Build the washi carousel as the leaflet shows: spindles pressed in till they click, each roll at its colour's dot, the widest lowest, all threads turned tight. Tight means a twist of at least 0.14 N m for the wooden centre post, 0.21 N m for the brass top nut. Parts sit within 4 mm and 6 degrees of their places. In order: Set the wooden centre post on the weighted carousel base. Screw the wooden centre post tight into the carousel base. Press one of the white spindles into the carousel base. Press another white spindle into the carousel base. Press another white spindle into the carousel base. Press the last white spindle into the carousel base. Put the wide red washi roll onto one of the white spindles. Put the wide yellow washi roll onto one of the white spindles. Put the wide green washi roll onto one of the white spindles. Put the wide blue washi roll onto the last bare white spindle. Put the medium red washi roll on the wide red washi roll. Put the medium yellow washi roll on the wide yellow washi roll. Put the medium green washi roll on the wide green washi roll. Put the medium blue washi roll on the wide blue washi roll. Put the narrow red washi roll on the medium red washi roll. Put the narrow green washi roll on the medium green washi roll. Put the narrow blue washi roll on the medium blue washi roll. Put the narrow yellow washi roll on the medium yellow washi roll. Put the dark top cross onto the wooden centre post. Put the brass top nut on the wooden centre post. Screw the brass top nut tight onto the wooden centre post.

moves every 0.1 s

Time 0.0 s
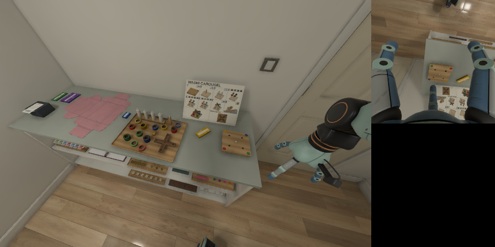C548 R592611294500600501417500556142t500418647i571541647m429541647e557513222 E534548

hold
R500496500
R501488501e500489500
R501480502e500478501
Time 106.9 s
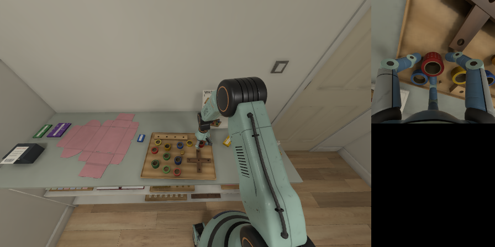C548 R526685368500600500400500510058t500464647i532518647m468519647e536552317 E492548

hold
Rt500505500m504497500
Rt500505500i495497500m504498500
Rt500505500i495497500m504498500
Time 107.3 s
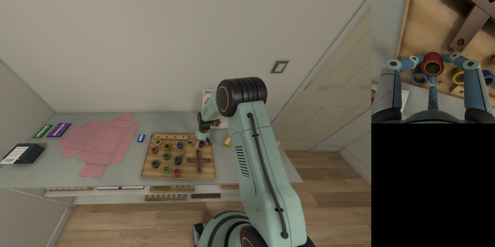C548 R526685368500600500400500510046t500470646i527515647m472516647e536552317 E492548

Rt500505500i495497500m504498500
Rt500501500i498499500m501500500
Rt500505498i492496497m507496498
Rt500510496i486492494m513492495
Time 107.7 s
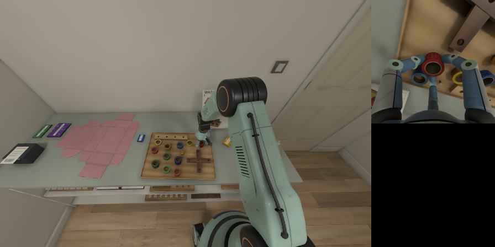C548 R526685368500600500400500510041t500472647i524514647m474515647e536552317 E492548

Rt500513494i482490491m517490492
R500494500t500513495i483490492
R500483500
R507473500
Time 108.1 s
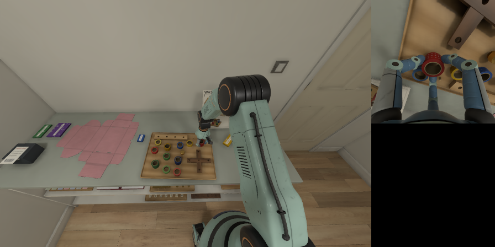C548 R526680368500600501400500510039t500473646i524513646m475514646e536550316 E492548

R519466498500501500500
R533467497
R544475496500501500500
R550484495499502500500
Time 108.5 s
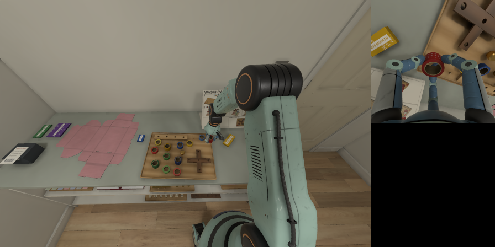C547 R542668367500600501401500511039t500473646i524513646m475514646e544540310 E492548

R552488495499502500500
R552489495500502500500
R553490495500503499500
R553490495500503499500
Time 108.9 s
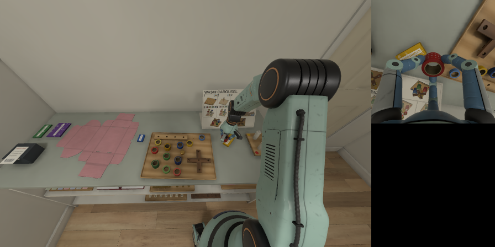C548 R563663364500600501401499515039t500473646i524513646m475514646e556537306 E492548

R552491495499503500500
R552491495499503500500
R552491495500502499500
R552490495500502499500
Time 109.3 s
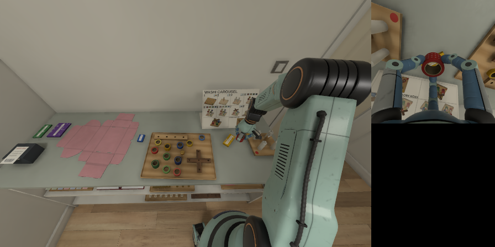C548 R589659362499600500402499519039t500473646i524513646m475514646e567536303 E492548

R552490495500503499500
R552491495
R552492495500502499500
R551494495500502499500
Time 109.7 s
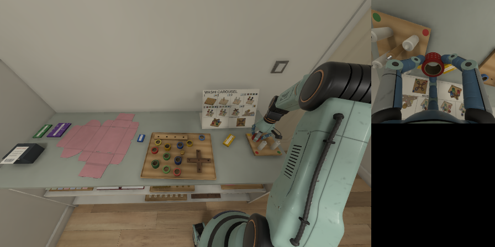C548 R612655359500600501403500522039t500473646i524513646m475514646e578537301 E492548

R545497496
R536502497499501500500
R523507498
R512508499500501499500
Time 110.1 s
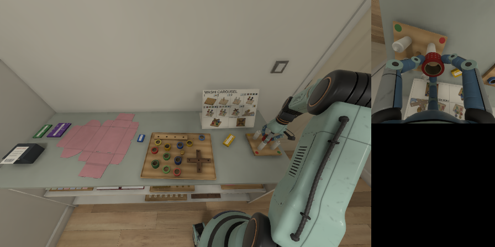C548 R625656358499600500403499524039t500473646i524513646m475514646e586541301 E492548

R505504500
hold
hold
hold
R499509500
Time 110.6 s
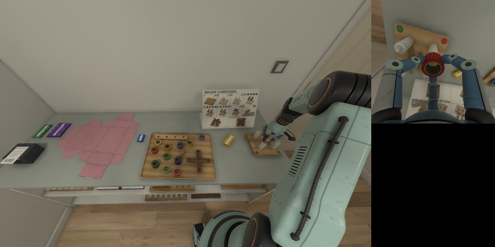C548 R626657358500600500403500524039t500473646i524513646m475514646e587542301 E492548

R499518499
R500519500
R500517500
R499522500
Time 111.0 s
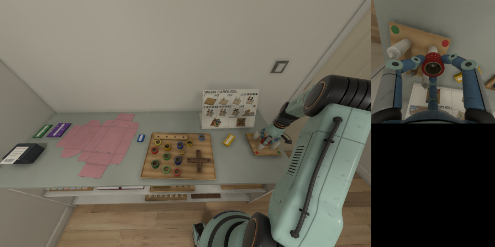C548 R626664358500600500403500524039t500473646i524513646m475514646e588546304 E492548

R499529500
R500532500
R500530500
R500521500
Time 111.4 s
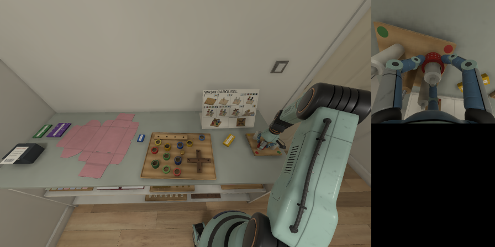C548 R626678358500600500403500524039t500473646i524513646m475514646e591553308 E492548

R500511500
R500504500
hold
hold
Rt500509497i487493495m512493496
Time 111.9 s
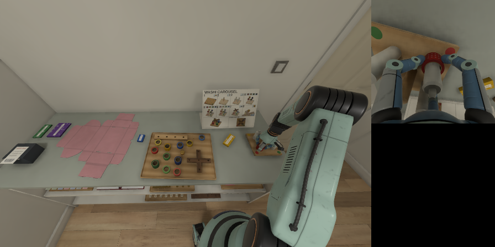C548 R626681358500600500403500524039t500473646i524513646m475514646e591555309 E492548

R500498500t500503499i496498499m504497499
R500495500t500499500i501501500m499501500
R500491500t500497500i503502500m498502500
R500480500t500495500i504502500m496502500
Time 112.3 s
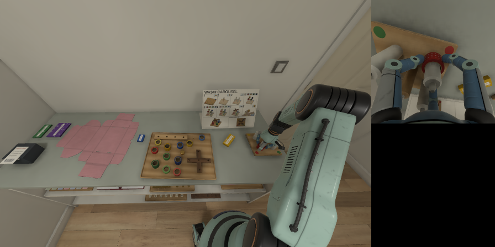C548 R626677358500600500403500524045t500470646i526515647m473516647e591554309 E492548

R500469500t500494500i506504500m495503500
R498457500i504503500m497502500
R493452500500499500500
R476463500
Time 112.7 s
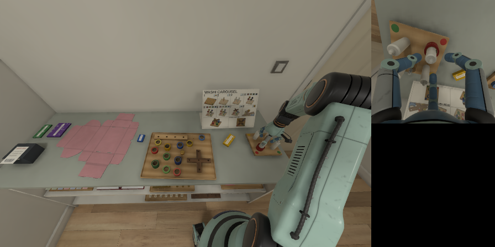C548 R625661358501600501403501524054t500465646i530518647m470518647e586543303 E492548

R457478501500499500500
R448492501499498500500
R445500501499497501500
R445506501500497501500
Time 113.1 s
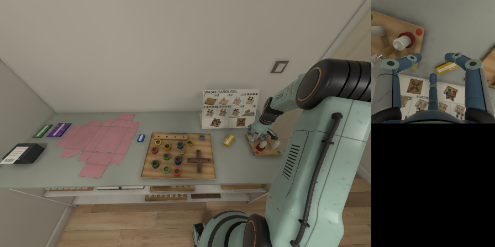C548 R601656359501600500402501520055t500465646i530518647m470518647e575535300 E492548

R446507501500497501500
R445506501500497501500
R445506501500496500500
R446507501500496500500
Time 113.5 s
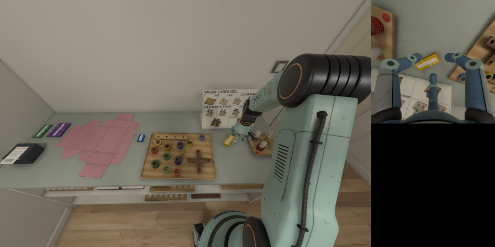C548 R579659359501600500401501516055t500465646i530518647m470518647e563533301 E492548

R446507501500496501500
R445506501500496501500
R446506501500496501500
R445507501500496501500
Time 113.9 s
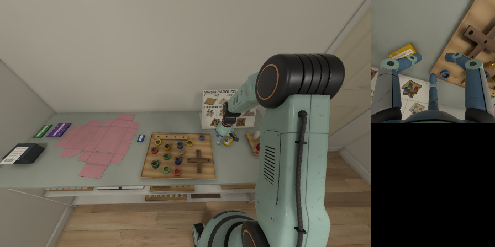C548 R552662360501600500400501509055t500465646i530518647m470518647e552533303 E492548

R445507501500496501500
R446506501500496501500
R445507501500496501500
R445507501500496501500
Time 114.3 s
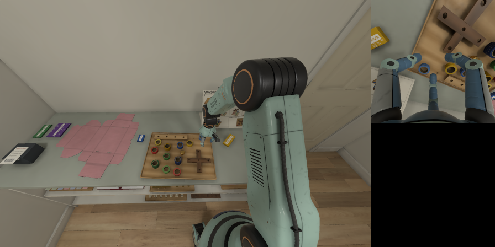C548 R531665360500600500400500504055t500465646i530518647m470518647e540536305 E492548

R444507501500496501500
R445507500500497501500
R445507501501497501500
R446507502501496501500
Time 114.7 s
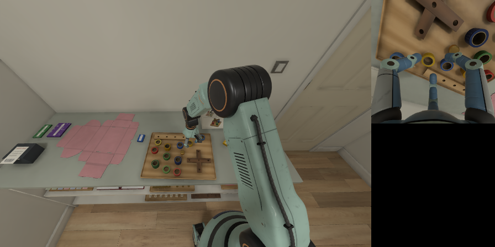C548 R503668360500600501400500498055t500465646i530518647m470518647e527540306 E492548

R445507501500496501500
R446507501500497500500
R447507502500498500500
R450509501500498501500
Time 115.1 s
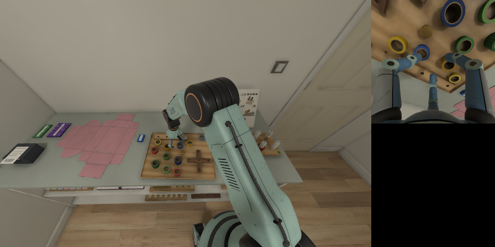C548 R482671361501600500400501494055t500465646i530518647m470518647e514548307 E492548

R457511500
R469512500501499501500
R482512501
R492508501
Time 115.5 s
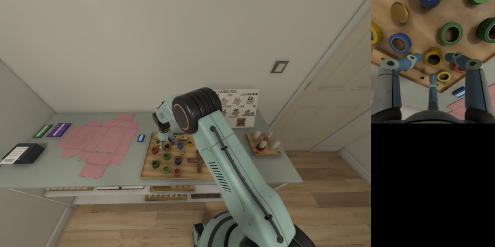C548 R468676361500600501400500492055t500465646i530518647m470518647e506556308 E492548

hold
hold
hold
R500511499
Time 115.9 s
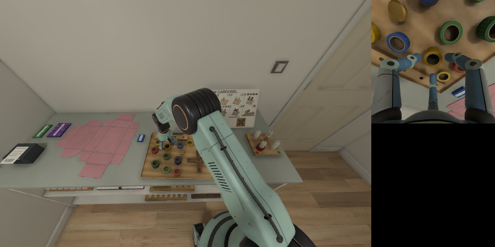C547 R467677361499600501400500492055t500465646i530518647m470518647e505556308 E492548

R500521499
R500520500
R500513500
R501506500
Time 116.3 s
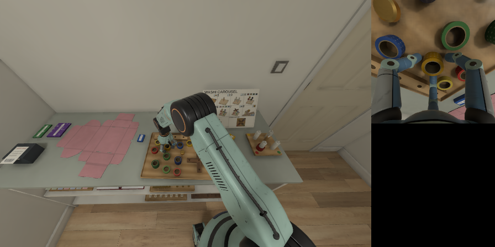C548 R467685361500600501400500492055t500465646i530518647m470518647e504561310 E492548

R501502500
hold
hold
Rt500504500i495497500m504497500
hold
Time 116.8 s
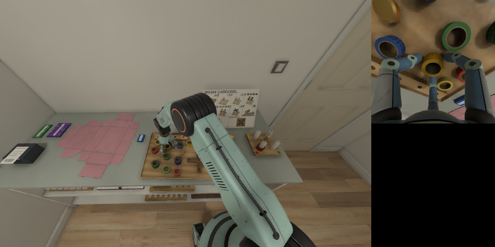C548 R467685361500600501400500492050t500467646i528517647m471517647e504562310 E492548

Rt500504500m504497500
Rt500504500i495497500m504498500
Rt500504500i495497500m504498500
Rt500504500i498499500m505498500
Rt500503499i494496498m506497498
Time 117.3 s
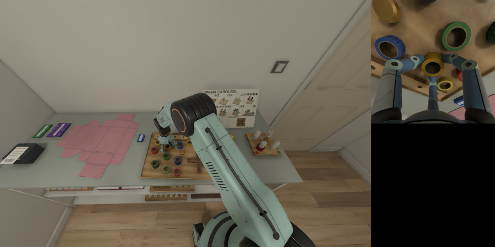C548 R467685361500600501400500492042t500471647i525515647m475515647e504562310 E492548

Rt500508497i488493494m512493495
R499499500t500511496i485491493m515491493
R499489500t500512496i484491493m515491493
R502478500t500512495i484491493m516492493
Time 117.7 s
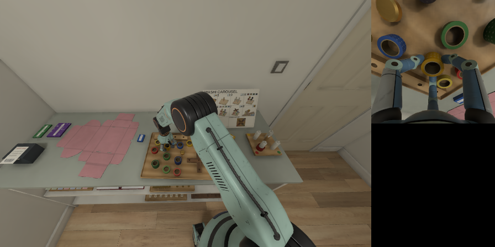C548 R467683361500600501400500492040t500471646i523514646m476513646e504560309 E492548

R514469501499499500500
R527467503
R540473505500499500500
R548483506
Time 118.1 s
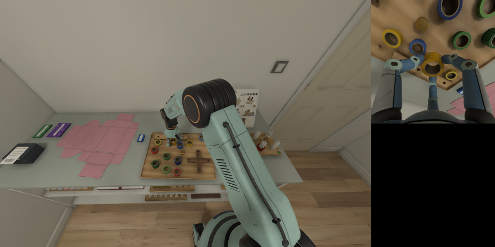C547 R478670362499600501400499491040t500472646i523514646m476513646e513549307 E492548

R551489506500498500500
R551492506
R553493506499498499500
R552494507499498499500
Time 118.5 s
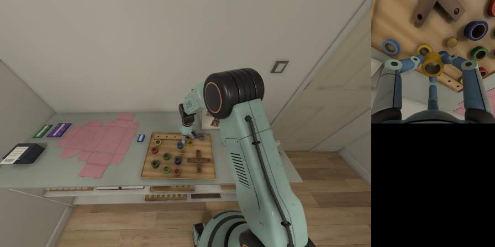C548 R504666365499600501401499488040t500472646i523514646m476513646e525543307 E492548

R553494507500498499500
R552494506500498499500
R553494506500498499500
R552494506500498500500
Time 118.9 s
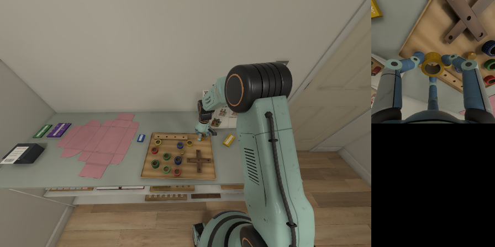C548 R527663368499600501401499485040t500472646i523514646m476513646e537539307 E492548

R552493506500498500500
R552494506500498499500
R553494506500497499500
R551494507500497499500
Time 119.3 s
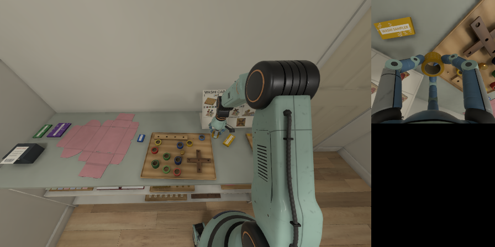C548 R551660371499600501402499481040t500472646i523514646m476513646e549538307 E492548

R552494507500498499500
R552494506500498499500
R552494506500498499500
R553494506500498500500
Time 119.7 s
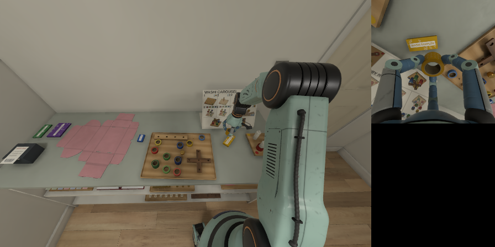C548 R571658373500600501402500478040t500472646i523514646m476513646e560539308 E492548

R553494507500498500500
R552494507500498499500
R552495506500498499500
R552494506500498499500
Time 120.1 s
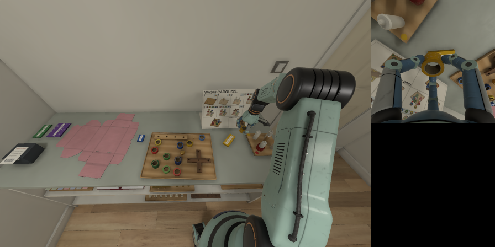C548 R597655376499600501403500475040t500472646i523514646m476513646e571543309 E492548

R553494506
R553495506501499500500
R548499506501498500500
R541503505
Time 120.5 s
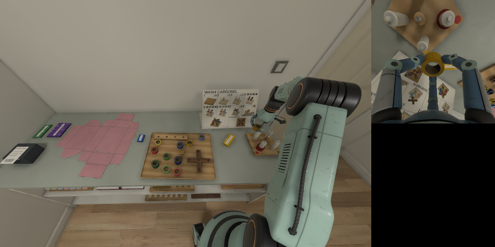C547 R619654379499600501404500472040t500472646i523514646m476513646e582550310 E492548

R529507504
R517509503500500499500
R507507501
hold
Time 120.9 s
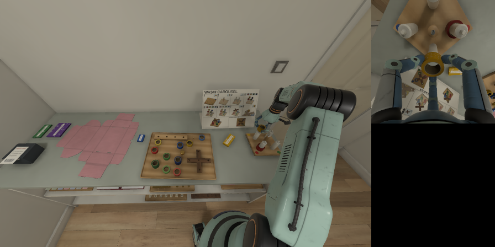C548 R626657379500600501404500472040t500472646i523514646m476513646e587555312 E492548

Ri485490493m516492493
R500499500
hold
hold
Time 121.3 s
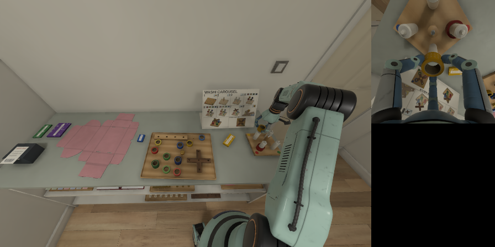C548 R626657379500600501404500472040t500472646i524513646m476513646e587555312 E492548

R500510501
R499519501
R499519500
R500516500
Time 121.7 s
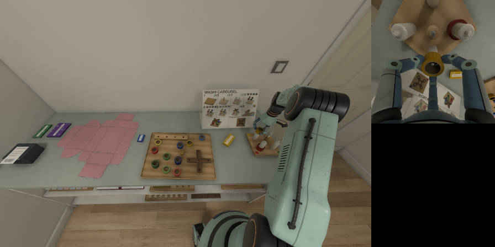C548 R626663380500600501404500472040t500472646i524513646m476513646e588558313 E492548

R500521500
R500530500
R500533500
R500531500
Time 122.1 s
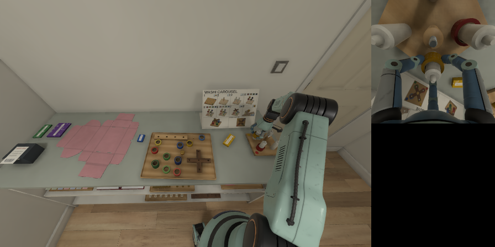C548 R626676380500600501404500472040t500472646i524513646m476513646e589565316 E492548

R500521500501500500500
R500511500
hold
R500501500
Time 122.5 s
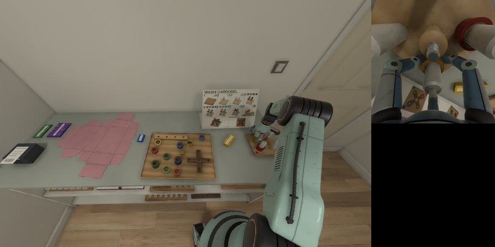C548 R626681380500600501404500472040t500472646i524513646m476513646e590569317 E492548

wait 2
R500499500t500509497i488493495m512493495
R500498500t500503499i496497499m504498499
R500495500t500499500i501500500m499501500
R500491500t500497500i503502500m497502500
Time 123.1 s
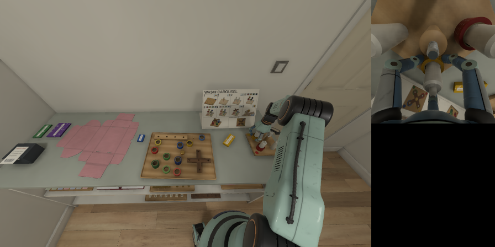C548 R626680380500600501404500472041t500471646i524514647m475514646e590568317 E492548

R500481500t500495500i504502500m496502500
R500469500t500492500i507505500m493504500
R499457500t500495500i506504500m495503500
R495451498i504502500
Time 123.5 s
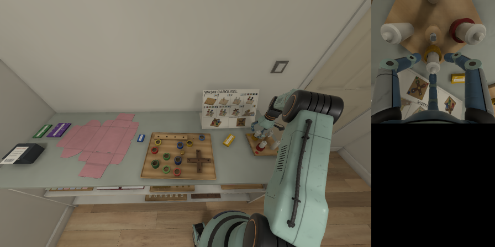C548 R625667380500600502404501472056t500463646i531518647m469517647e588560314 E492548

R479459494
R462475489t500500501
R452489486
R449499486
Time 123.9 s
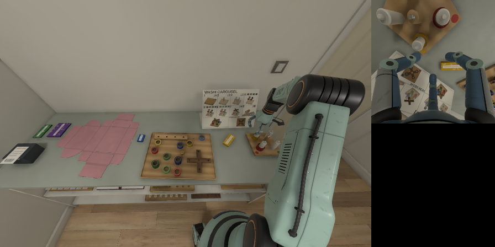C547 R611654376500600502404501472058t500463647i532518647m468518646e579546308 E492548

R447504485
R447506485
R447506485
R448506485
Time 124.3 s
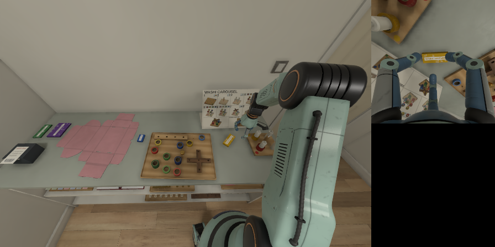C548 R588657369500600502404501472058t500463647i532518647m468518646e567538305 E492548

R449505485
R448505485
R448506485
R448506485
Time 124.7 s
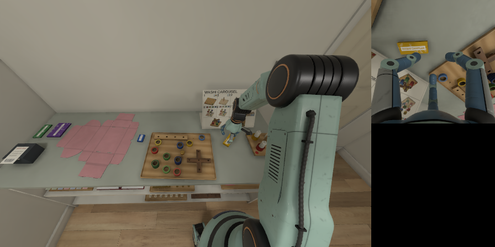C548 R564659362500600502404501472058t500463647i532518647m468518646e556533303 E492548

R448506485
R448506485
R448506485499500501500
R448506486
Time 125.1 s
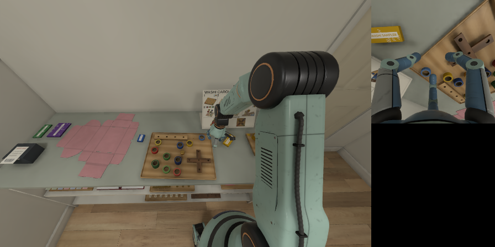C547 R542662356500600501404501472058t500463647i532518647m468518646e545532301 E492548

R447506485
R449506485
R449506485
R447506485
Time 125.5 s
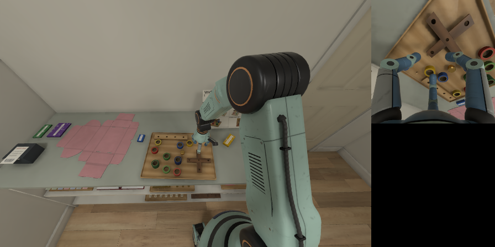C548 R518665349500600501404500472058t500463647i532518647m468518646e533532299 E492548

R447506486
R448506486
R447506485
R447507485
